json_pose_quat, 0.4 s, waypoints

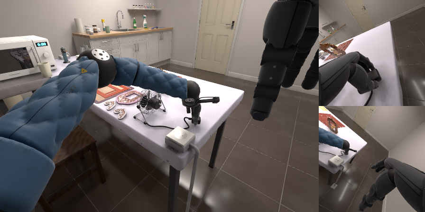R 426 70 1131, 0 0 -100, 100 0 0, 96, tips 17 -13 122, 29 106 124, 6 107 125, -18 107 121. L 749 316 799, 10 -11 -99, -86 -50 -3, 29, tips 16 -23 123, 25 -69 124, 6 -69 124, -13 -41 58. Camera 200 60 1213, 65 56 -51, 65 -76 0
{"right": {"position": [0.426, 0.070, 1.131], "rotation": [0.000, 0.707, 0.707, -0.001], "gripper": 0.096, "thumb": [0.017, -0.013, 0.122], "index": [0.029, 0.106, 0.124], "middle": [0.006, 0.107, 0.125], "ring": [-0.018, 0.107, 0.121]}, "left": {"position": [0.749, 0.316, 0.799], "rotation": [0.022, 0.864, -0.498, 0.069], "gripper": 0.029, "thumb": [0.016, -0.023, 0.123], "index": [0.025, -0.069, 0.124], "middle": [0.006, -0.069, 0.124], "ring": [-0.013, -0.041, 0.058]}}

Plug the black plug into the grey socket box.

{"right": {"position": [0.426, 0.070, 1.132]}, "left": {"position": [0.737, 0.315, 0.855], "rotation": [0.030, 0.814, -0.576, 0.067], "gripper": 0.015, "thumb": [0.021, -0.061, 0.108], "index": [0.024, -0.047, 0.117], "middle": [0.006, -0.050, 0.116]}}
